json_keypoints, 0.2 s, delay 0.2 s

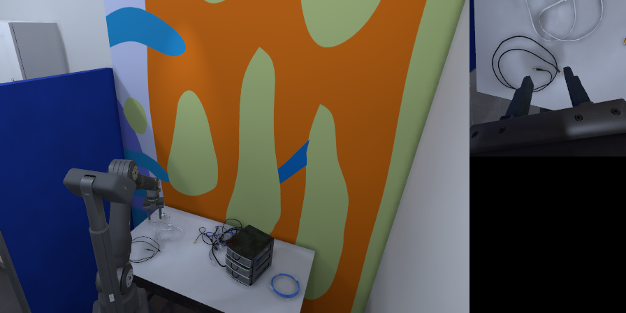R 499 -216 185, 1 0 -100, -19 -98 0, 50. Camera -946 -96 1227, 84 -35 -42, -37 -93 4
{"arm": {"points": [497.7, -216.3, 305.1, 505.1, -181.8, 185.2, 492.0, -250.6, 185.0]}}

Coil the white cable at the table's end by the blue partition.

{"arm": {"points": [415.2, -201.9, 385.6, 423.0, -167.7, 265.6, 407.1, -236.0, 265.6]}}
